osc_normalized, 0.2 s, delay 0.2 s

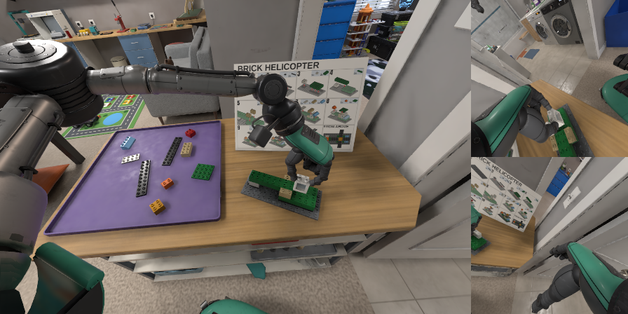R 390 -303 357, 0 0 -100, 100 -1 0, 96, tips 15 -12 123, 21 106 124, 4 106 125, -13 107 122, -28 104 102. L 454 -5 126, -2 1 -100, 5 100 1, 14, tips 15 -26 124, 15 -66 125, 7 -45 62, -10 -42 56, -22 -42 51. Base. Camera 179 32 461, 63 30 -71, 36 -93 -8

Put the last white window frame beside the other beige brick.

[0.000, 0.000, 0.000, 0.000, 0.000, 0.000, -1.00, 0.000, 0.000, 0.000, 0.000, 0.000, 0.000, 0.000, 0.000, 0.000, 0.000, 0.000, 0.000, 0.000, 0.000, 0.000, -0.002, -0.006, -0.086, -0.003, 0.003, -0.010, 0.99, 0.000, 0.000, 0.000, 0.000, 0.000, 0.000, 0.000, 0.000, 0.000, 0.000, 0.000, 0.000, 0.000, 0.000, 0.000, 0.000, 0.000, 0.000]
